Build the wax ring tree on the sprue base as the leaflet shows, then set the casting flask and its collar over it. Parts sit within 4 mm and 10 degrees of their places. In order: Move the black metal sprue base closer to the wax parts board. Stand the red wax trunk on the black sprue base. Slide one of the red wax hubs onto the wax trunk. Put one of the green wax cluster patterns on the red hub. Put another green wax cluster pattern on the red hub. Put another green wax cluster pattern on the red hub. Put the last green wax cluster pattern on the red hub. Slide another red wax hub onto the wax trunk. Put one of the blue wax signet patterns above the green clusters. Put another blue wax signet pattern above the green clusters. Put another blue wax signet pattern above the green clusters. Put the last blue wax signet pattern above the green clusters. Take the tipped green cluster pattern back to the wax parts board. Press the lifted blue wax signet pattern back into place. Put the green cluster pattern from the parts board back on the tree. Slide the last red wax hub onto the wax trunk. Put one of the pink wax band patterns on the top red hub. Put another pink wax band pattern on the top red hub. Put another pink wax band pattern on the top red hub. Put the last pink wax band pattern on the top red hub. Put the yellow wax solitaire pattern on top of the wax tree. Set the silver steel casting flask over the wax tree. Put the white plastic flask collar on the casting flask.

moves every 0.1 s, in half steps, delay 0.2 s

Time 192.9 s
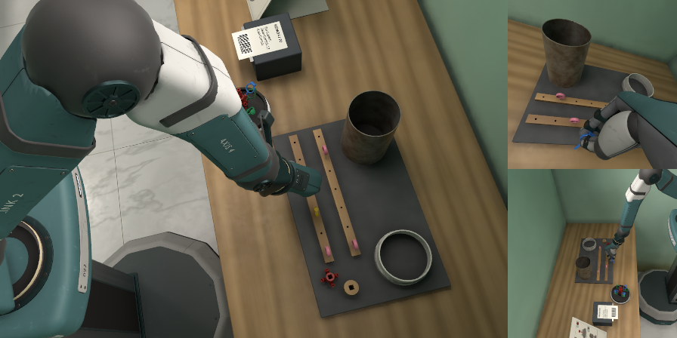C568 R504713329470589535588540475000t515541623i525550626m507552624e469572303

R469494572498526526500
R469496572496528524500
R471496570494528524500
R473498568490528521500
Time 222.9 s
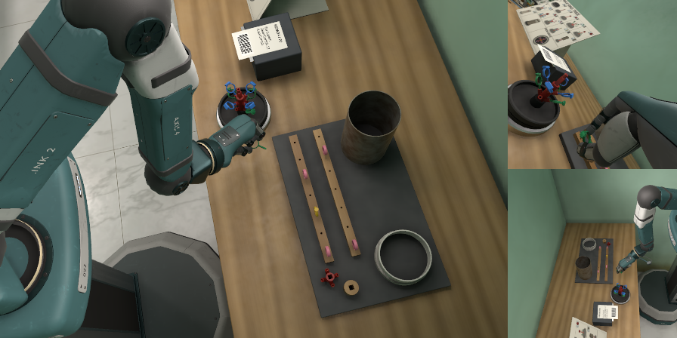C568 R490714344529594519571466562008t516530624i516562625m507545565e468586322

R537502483521528514500
R537502483521528514500
R538502481523528514500
R538502481523528514500
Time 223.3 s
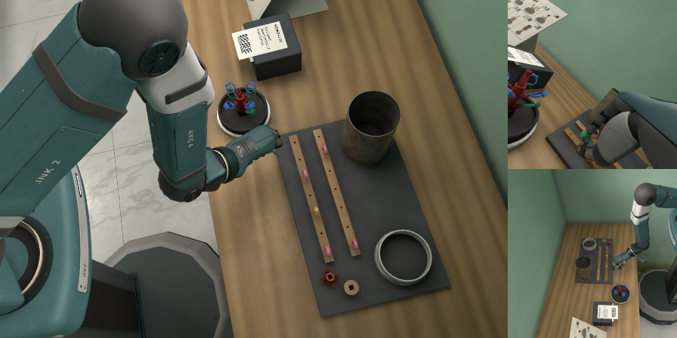C568 R499714341522593530587467537008t516530624i516562625m507545565e472587318

R538502481523528514500
R536504481523528512500
R536506481525528512500
R536506481525528512500
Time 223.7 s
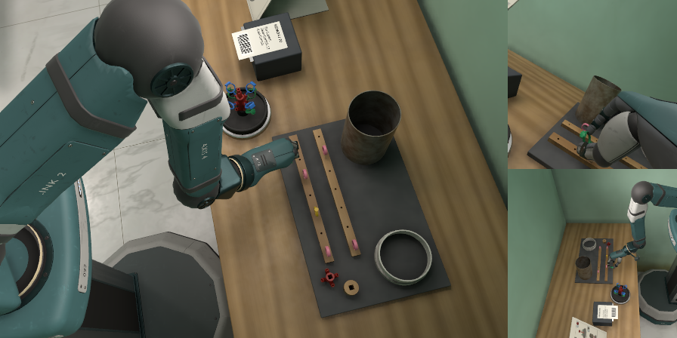C568 R505714338520589540594471516008t516530624i516562625m507545565e476589313

R534506480525526512500
R534506480525526512500
R532506480525526512500
R530508480525526510500
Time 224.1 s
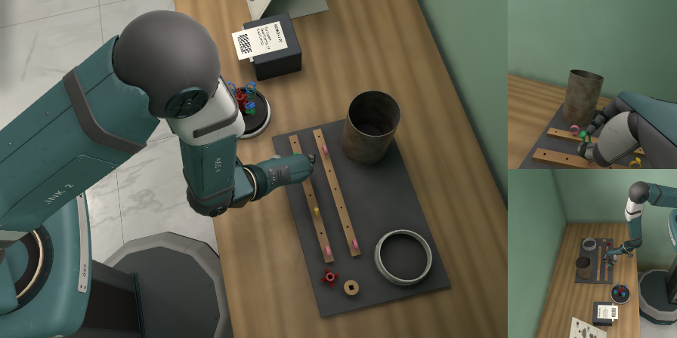C568 R513715335521582553598480492008t516530624i516562625m507545565e479592309

R528508480525526510500
R528508480527526510500
R526508480527526510500
R526510480527524510500
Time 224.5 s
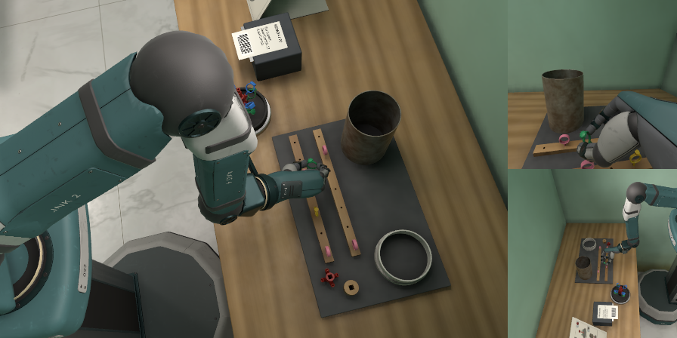C568 R519717332526572564595492470008t516530624i516562625m507545565e482595306

R524512480527524510500
R524512480527524510500
R524514480527524510500
R522514480527524510500
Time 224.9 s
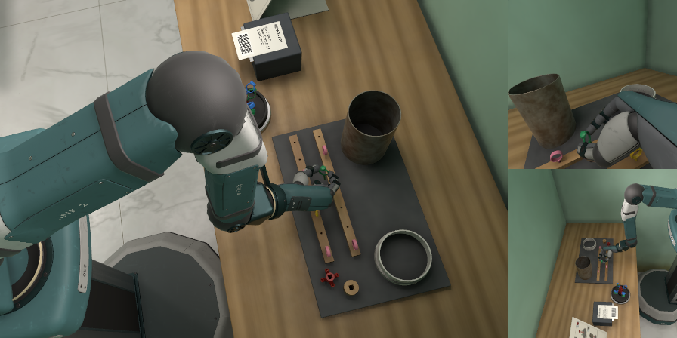C568 R525719328533560573588508453008t516530624i516562625m507545565e485599303

R517516483525520508500
R515516485520518505500
R511516489514512505500
R507514492508508503500
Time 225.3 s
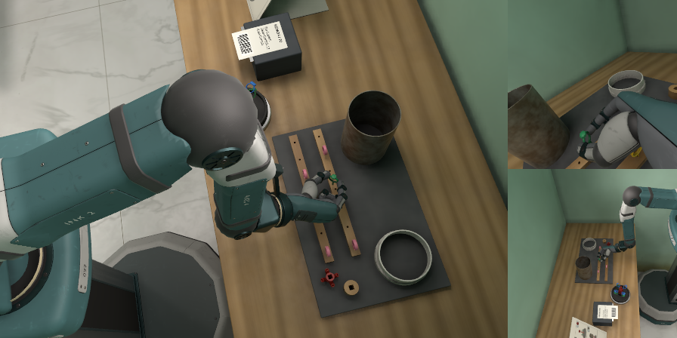C568 R529722325541548577579523443008t516530624i516562625m507545565e487604301

R502508496504504500500
hold
R500500498
hold
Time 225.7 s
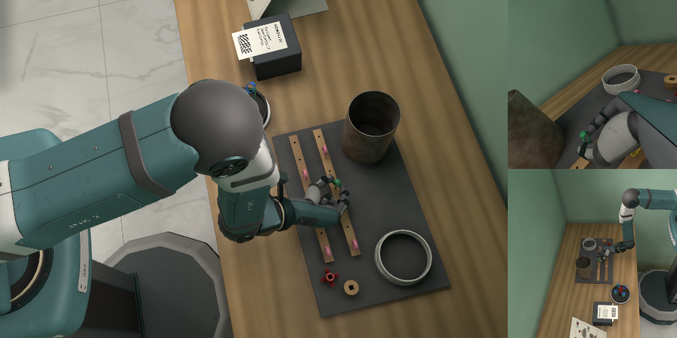C568 R530723325543545578577526442008t516530624i516562625m507545565e488607301

hold
R498504500
R498508500502502500500
hold
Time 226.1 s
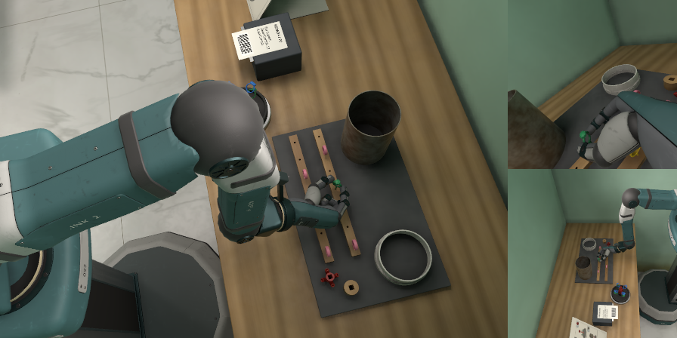C568 R530724324543546578577526442008t516530624i516562625m507545565e488607301

R502504500
hold
R500502500
R500502500
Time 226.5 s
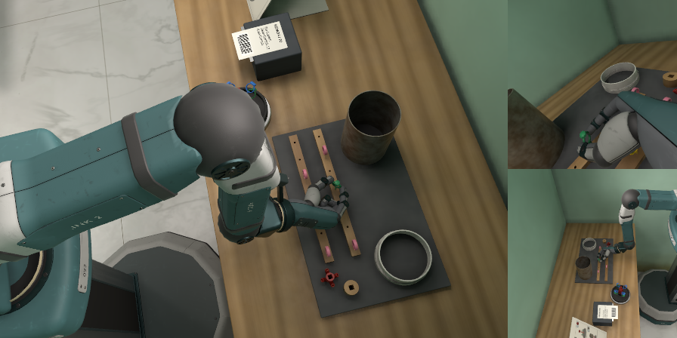C568 R530725324544545578577527442008t516530624i516562625m507545565e488608301

R502504500500500500500
hold
R500502500
R498504500
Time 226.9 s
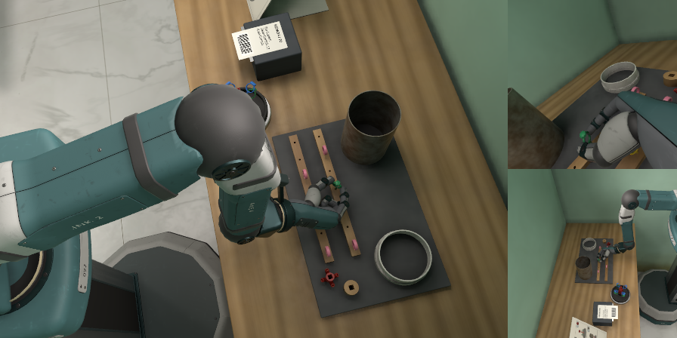C568 R530725324544545578577527442008t516530624i516562625m507545565e488609301

hold
R500502500
hold
hold
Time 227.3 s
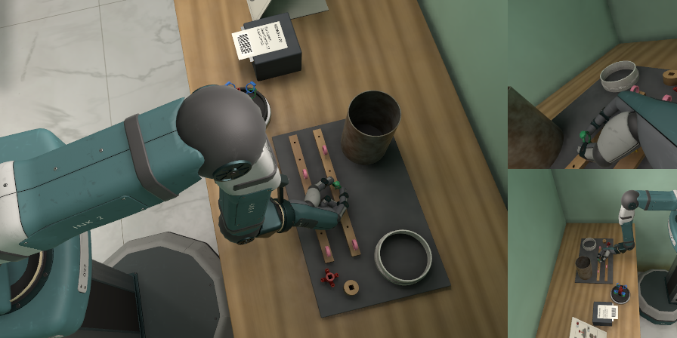C568 R530726324544545578577527442008t516530624i516562625m507545565e488610301

hold
R500502500
R500504500
R500506500
hold
R500502500
hold
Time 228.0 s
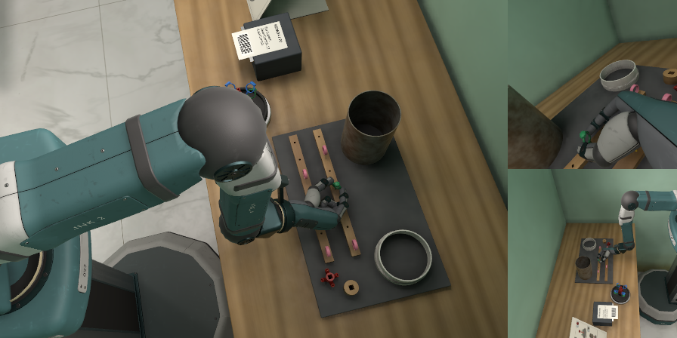C568 R530727324544545578577527442008t516530624i516562625m507545565e488611301

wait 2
Rt500503499i500497499
Rt500499500i500499500
Rt500498500i500502500
Rt500496500i500504500
Rt500493500i500508500m500500502
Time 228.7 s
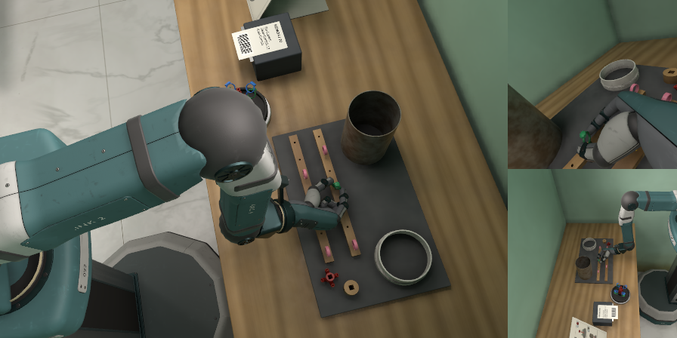C568 R530727324544545578577527442010t515529624i515563625m507545565e488611301

Rt500494500i500508500m500501504
Ri500505500m500499507
Rm500499507
hold
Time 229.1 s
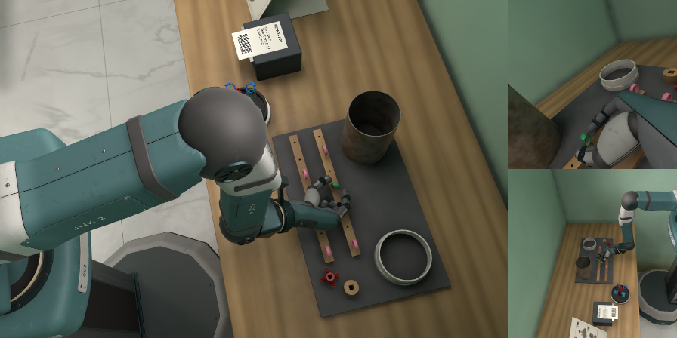C568 R530727324544545578577527442019t515523624i515570625m507545567e488611301

hold
R496496496m500500501
R493486487500502500500
R487480479500504500500
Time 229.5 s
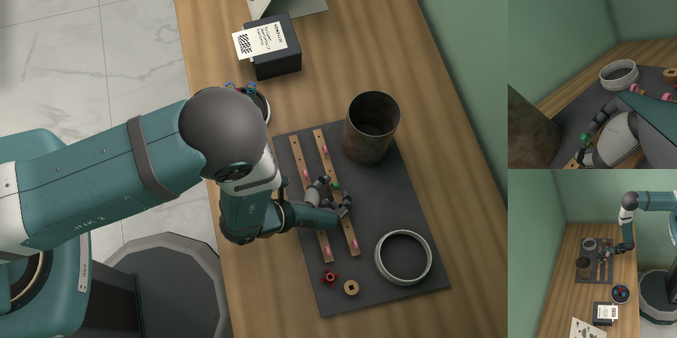C568 R530727324544545578577527441020t515522624i515571625m507544573e488610301

R486476475500504500500m500500501
R486466477500504500500
R489450483
R491440487500502500500
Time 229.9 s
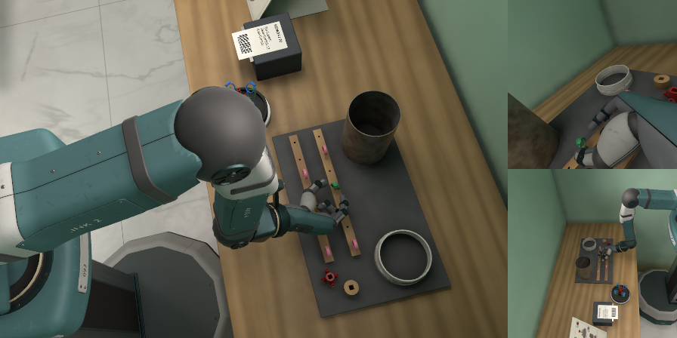C568 R527723320546545577575527439020t515522624i515571625m507543574e488605298

R493436487500502500500
R495446490500502500500
R495462492
R496480496
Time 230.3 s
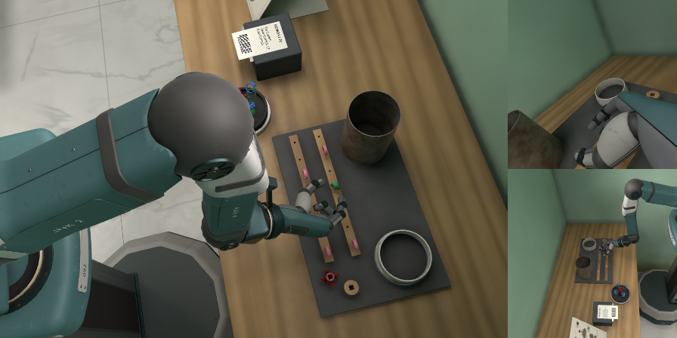C568 R525709316547545576574526438020t515522624i515571625m507543574e484592296

R498492500
hold
hold
hold
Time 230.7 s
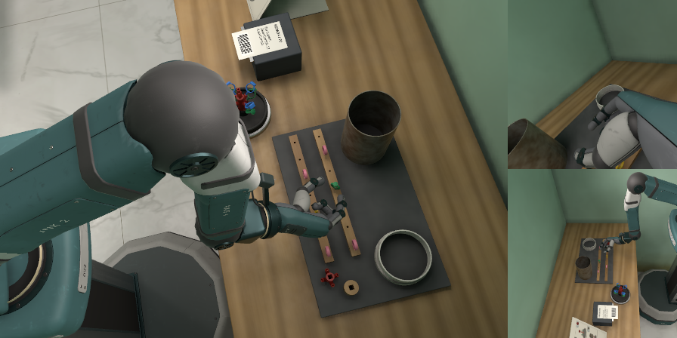C568 R525706316548545575574527438020t515522624i515571625m507543574e483589295

Rt500499501i500502501
Rt500492502i501510502m499501510
Rt500480502i501521502m498514535
Rt500471500i506526500m498541548
Rt500473497i507524497m499554540
Ri507515497m502546518
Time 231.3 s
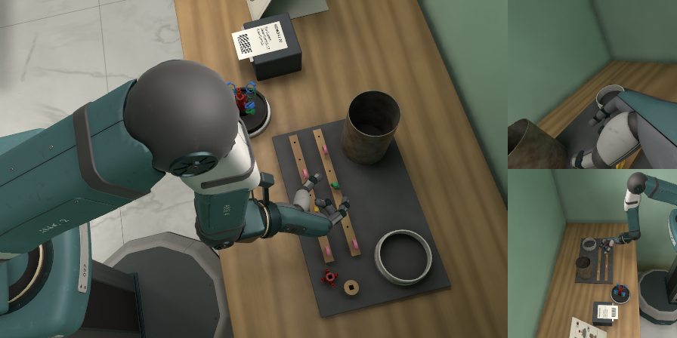C568 R525706316548545575574526438052t515505626i517591628m505554607e483589295

Rm502529503
Rm502514499
hold
Rm500503500
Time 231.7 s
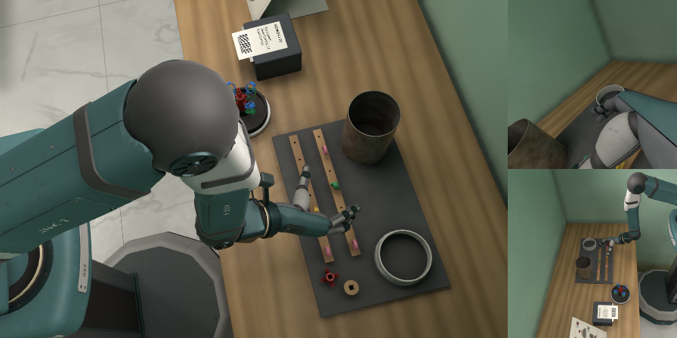C568 R525706316548545575574526438096t515488623i524606624m506603625e483589295

hold
R496500504498498500500t500516501i500488501m500488500
R487500509494494498500t500512501m500488500
R479498518486486497500t500515501i500487500m500488500
R472498524478480496500t500512500i500490500m500488500
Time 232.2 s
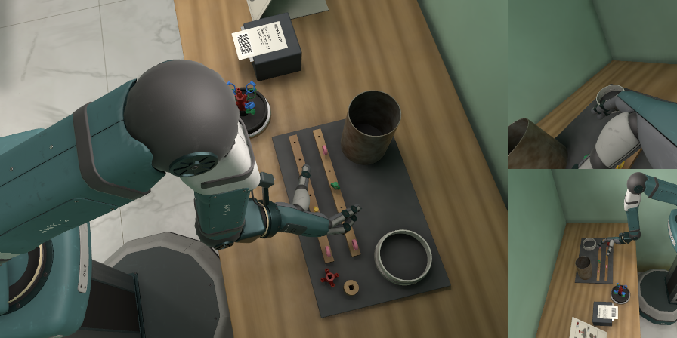C568 R524706316547546576574526438090t515495624i524599626m506600625e483589296

R470498526474476496500t500513500i500488500m500488500
R470500526472474496500t500512500i500488500m500488500
R470500526472474496500t500511500i500489500m500488500
R472498526472474494500t500510500i500488500m500488500
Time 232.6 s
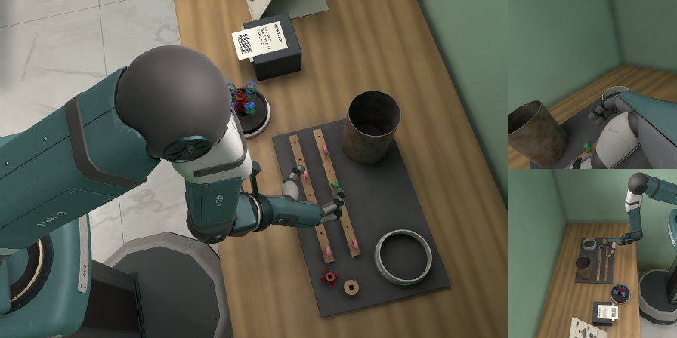C568 R518706321537557573584514447059t515510624i524584626m506585625e481587299

R474496524472474494500t500509500i500488500m500488500
R474498524472474496500t500509500i500488500m500488500
R476498522472474496500t500509500i500494500m500495500
R476498522474474494500t500503500i500496500m500495500
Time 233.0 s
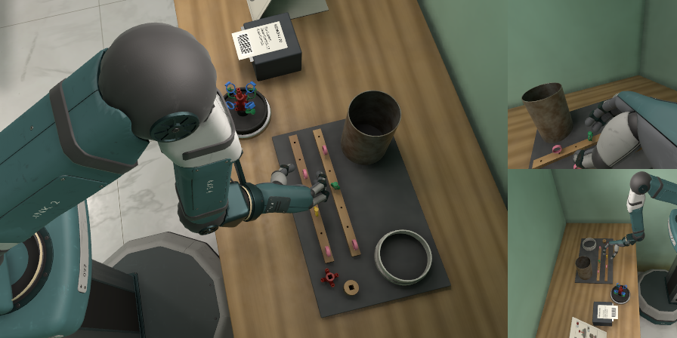C568 R512706326526570566593500463034t515522624i524570626m506571625e478583303

R478496522474474494500t500504500i500498500m500497500
R478496522472472496500t500502499i500497499m500497499
R478498520472472496500t501506499i499496499m500496499
R480498521474472494500t500502500i500499500m500499500
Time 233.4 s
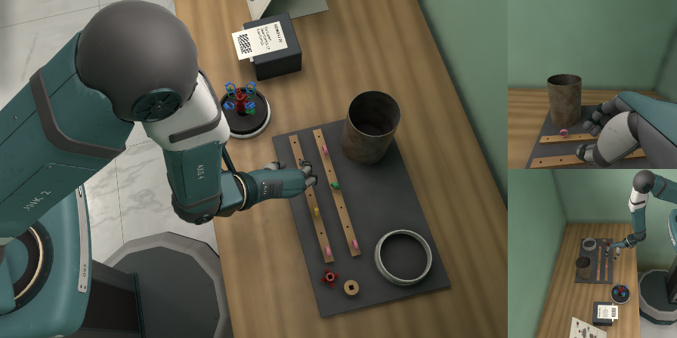C568 R507706330517582555598491483022t515528625i524564626m506565626e474579305

R482496521476472494500i500501500
R482496521476472496500m500501501
R483498519474472496500t500499500i500501500m500501500
R483498517474472494500
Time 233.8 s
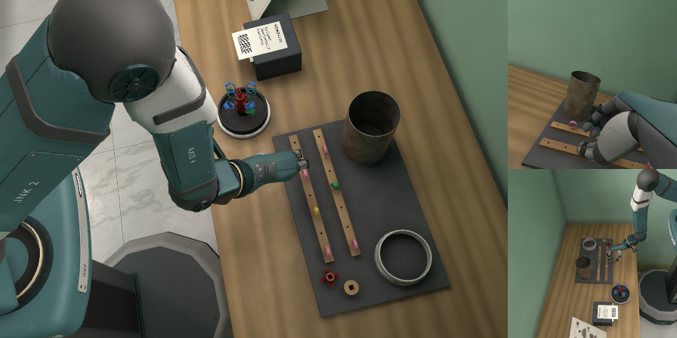C568 R502706334510592539598485509018t515530624i524563625m506563625e470575308

R483496519476472494500
R485496519476472494500
R485498517476470496500
R485498517476470496500
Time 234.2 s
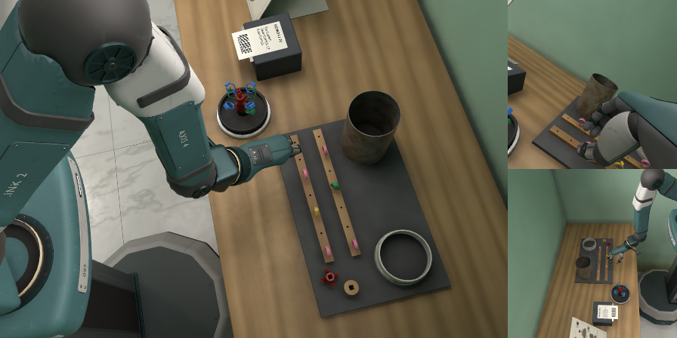C568 R498706336508597523593485533019t515530624i524564625m506564625e465572309

R487496517476470494500
R485496517478470494500
R485498517478470496500
R485498515478470496500
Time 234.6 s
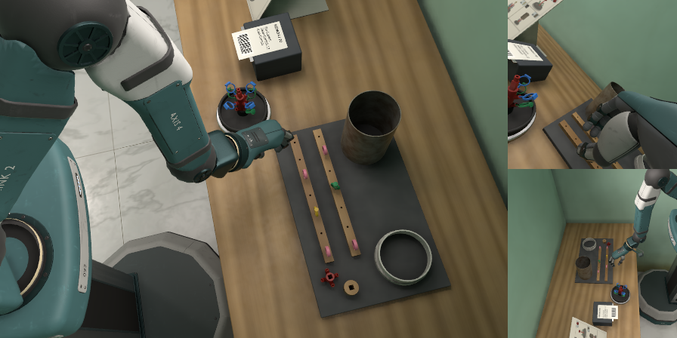C568 R495705339509599507583489555019t515530624i524564625m506564625e461569311

R487498515478470494500
R487498515478468494500
R487498515478468494500
R487498515480468495500
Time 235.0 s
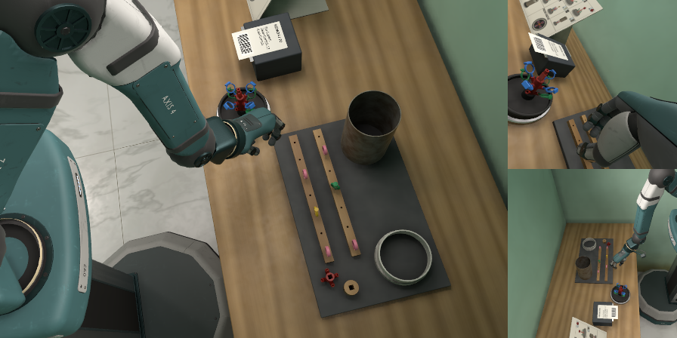C568 R493705342513599493567496574019t515530624i524564625m506564625e458566313

R485498513480468497500
R487498513480468497500
R487498513480468495500
R487500513482468495500
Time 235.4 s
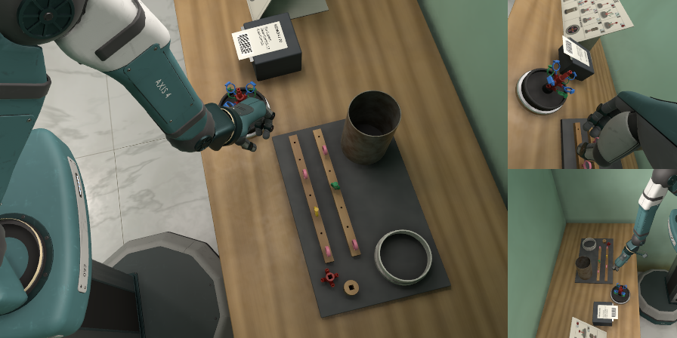C568 R490705344519597483550506586019t515530624i524564625m506564625e455565314

R487500513482468497500
R487500511482468497500
R487500511482468495500
R487500511482466495500
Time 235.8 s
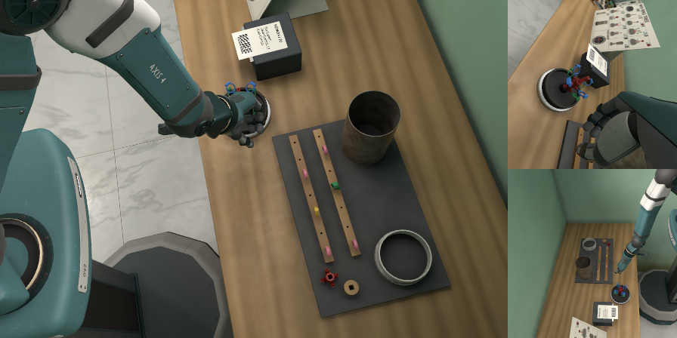C568 R488704346528593475528517594019t515530624i524564625m506564625e452564316

R487498511482466497500
R487498511482466497500
R487500511484466497500
R489500509484466495500
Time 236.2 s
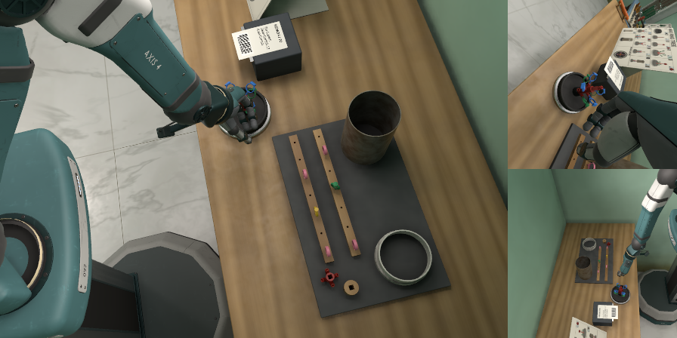C568 R486704348538588471505529596019t515530624i524564625m506564625e450564318

R489500509484466495500
R487500509484466497500
R487500509484466497500
R489502509484466497500
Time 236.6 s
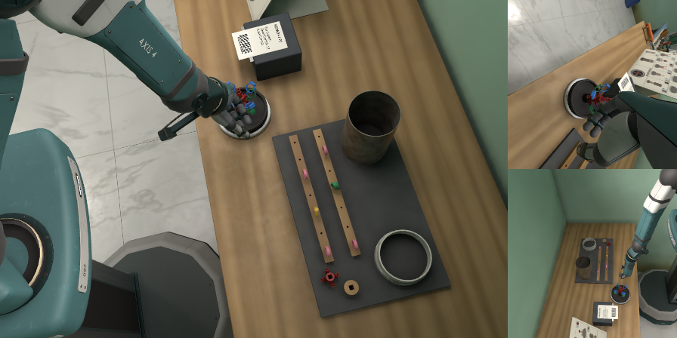C568 R484704350549583472482541590019t515530624i524564625m506564625e448564319

R489502509486466497500
R489500507486466497500
R489500507486464497500
R489502507486464497500
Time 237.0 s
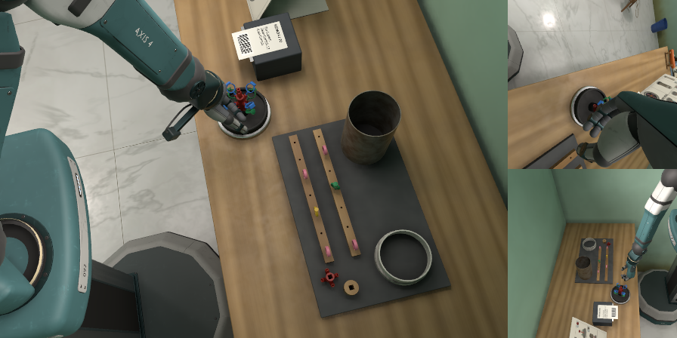C568 R482704352558578477461551577019t515530624i524564625m506564625e446564321

R489502507486466499500
R489502507486466499500
R489502507488464497500
R489502507488464497500
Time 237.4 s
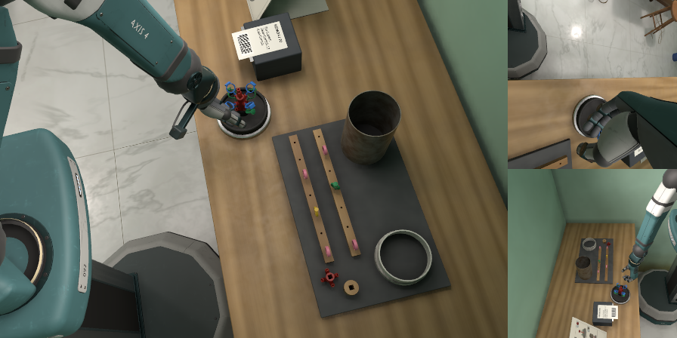C568 R480704354564575485444559558019t515530624i524564625m506564625e445564323

R489502507488464499500
R492504505488464499500
R492504505488464499500
R491502507490464499500
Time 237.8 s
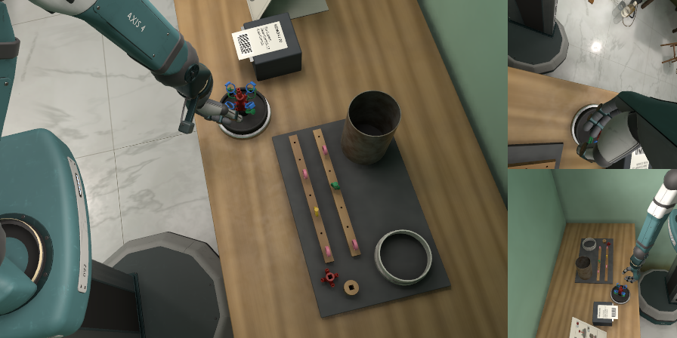C568 R477705356568573499431565532019t515530624i524564625m506564625e444565324

R491502507490464499500
R491504507490464501500
R491504507490464501500
R491504507490464501500
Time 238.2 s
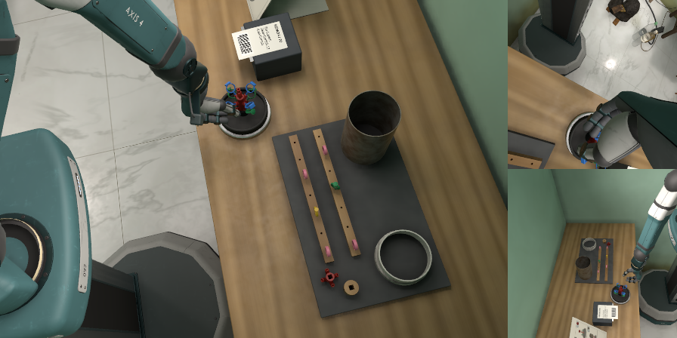C568 R476705358568573510426567510019t515530624i524564625m506564625e443566326

R493504508490464501500
R494506506490462501500
R494506506490462503500
R493506510492464503500
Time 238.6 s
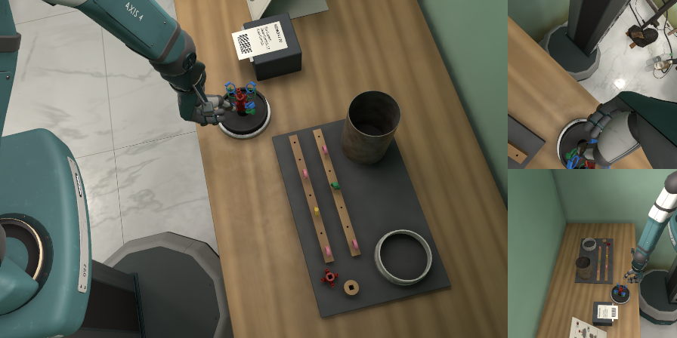C568 R474707360561575524427566481019t515530624i524564625m506564625e443567327

R495506510492464503500
R495508510492464503500
R497508510494466504500
R497510510496470504500
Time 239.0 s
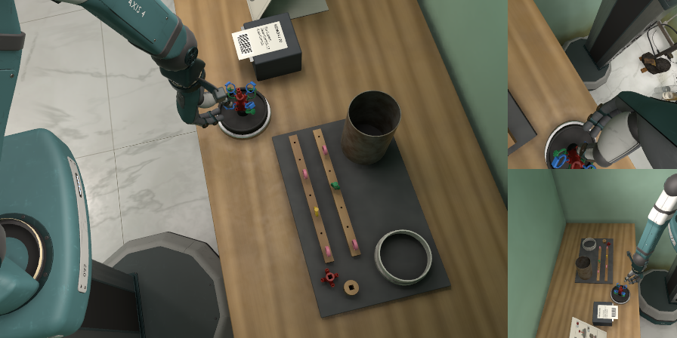C568 R472708363551579534434562458019t515530624i524564625m506564625e443569329

R499508508496480502500
hold
R500500500500498500500
hold
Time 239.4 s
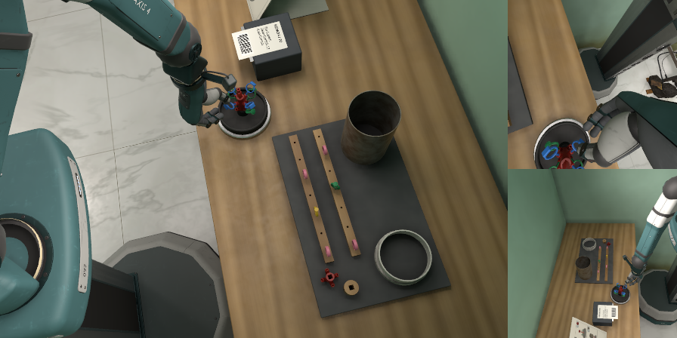C568 R472710365544580540440559446019t515530624i524564625m506564625e443570331

hold
R502504502500496500500
R504508504498494502500
R504506504498496502500
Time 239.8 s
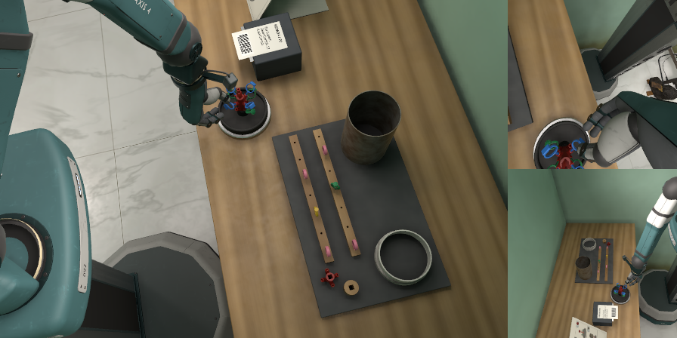C568 R472710365544580540441560445019t515530624i524564625m506564625e443571331

R502502502500498500500
hold
hold
R506508504500502500500
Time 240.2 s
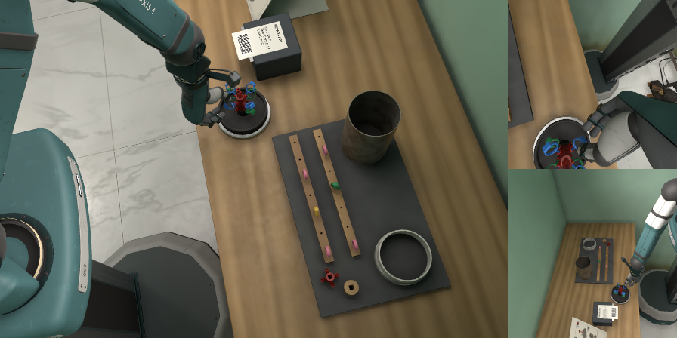C568 R472711365543581541442559444019t515530624i524564625m506564625e444572331

R511516511
R513518513500502500500
R511516511500502500500
R506510504500502500500
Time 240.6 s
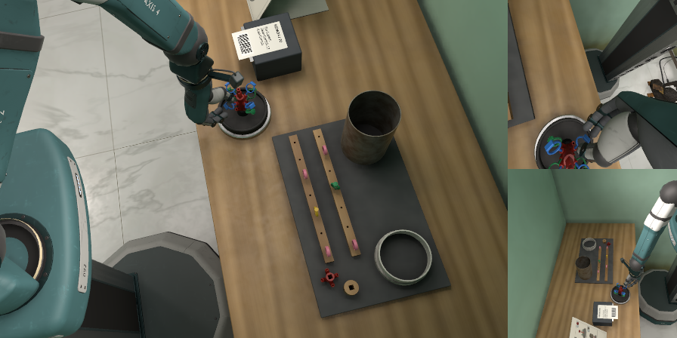C568 R474714367543581540441559444019t515530624i524564625m506564625e445575333

hold
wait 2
Rt500505500i500496500m500495500
hold
Ri500496500m500495500
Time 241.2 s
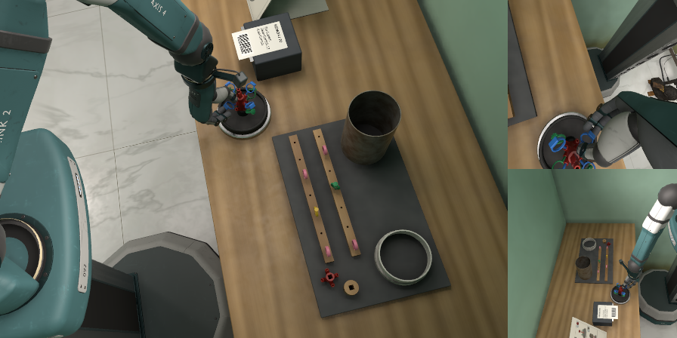C568 R475715368543581540441559445019t515530624i524564625m506564625e446576334

Rt500504500i500495500m500495500
Rt500504500m500495500
Rt500504500i500495500m500495500
Rt500504500i500495500m500495500
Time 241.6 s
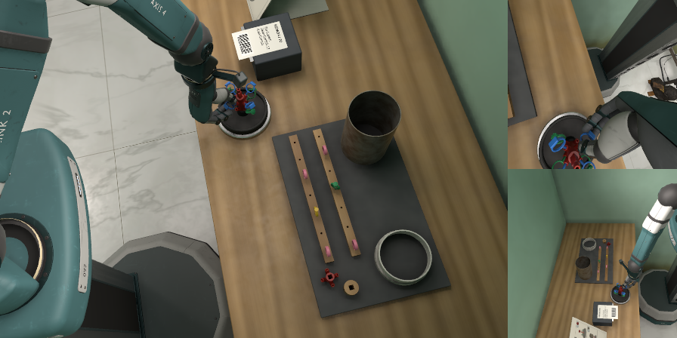C568 R475715368543581540441559445007t515535624i524558625m506557625e446576334

Rt500504500i500495500m500496500
R500498500t500504500i500495500m500497500
Rt500501499i500499499m500499499
R498496498t500505498i499497498m500497498
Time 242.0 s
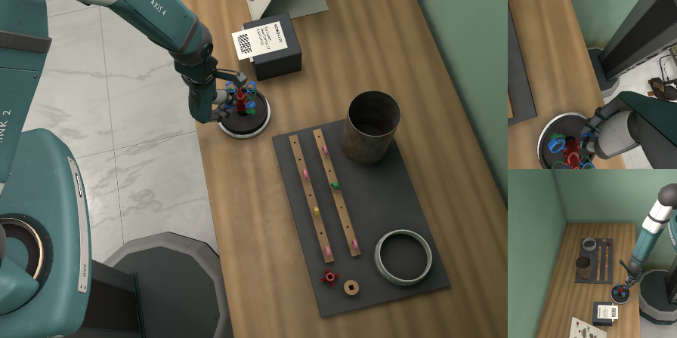C568 R475715368543581540441559445000t515539625i524553626m507552626e446576334

R496492496t501508497i499497498m499496498
R494490496
R492488493i499497499
R491488491
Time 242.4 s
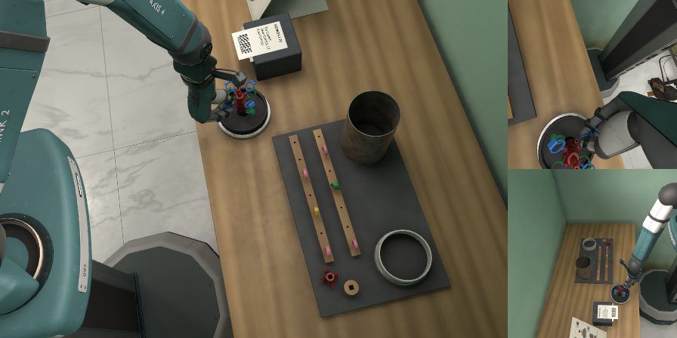C568 R474714367543581540441559445000t515540624i524552625m506551625e445574333

R491488491m500497498
R493490491500498500500
hold
R494498494
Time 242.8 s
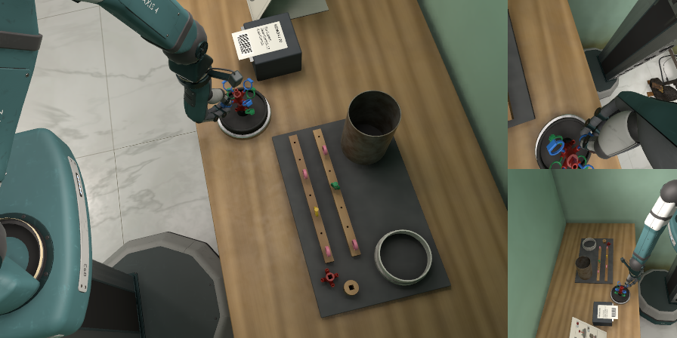C568 R473711366543581540441559445000t516539624i524552625m506550625e444572331

hold
Rt500508497m500499499
hold
hold
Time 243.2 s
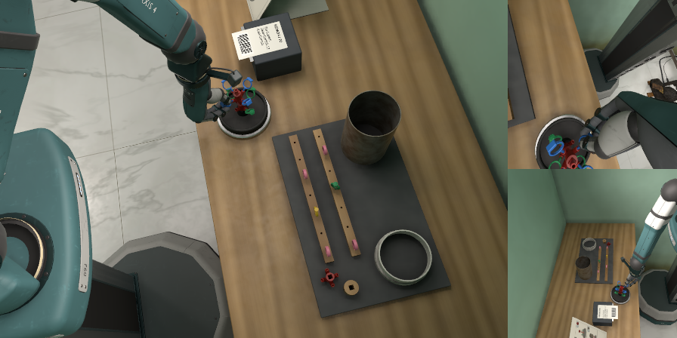C568 R473711366543581540442559445000t516539624i523552625m506550624e444572331

R498500498m500499500
R500500500
R504500502500502500500
R506500504
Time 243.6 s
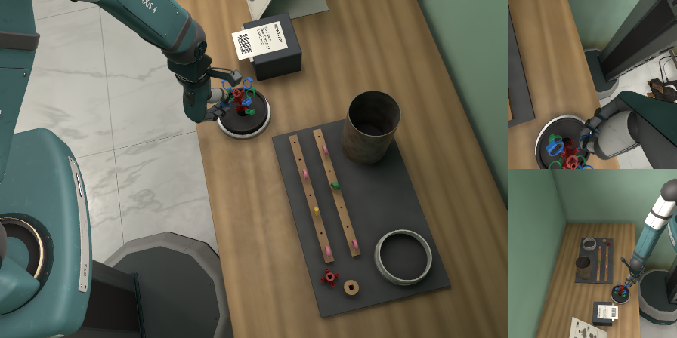C568 R473711366543581540441559444000t515539624i523551625m506551625e444572332

R506502506
R506504506
R506504504
R504504502
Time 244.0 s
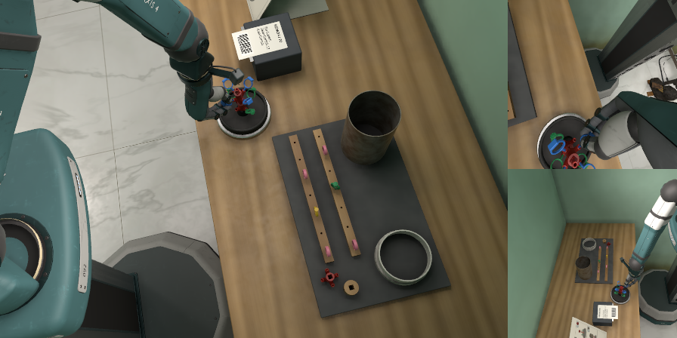C568 R474712368544581540441559445000t515541623i524552625m506551625e445573332

R502506500
R502506500
R502504502
hold
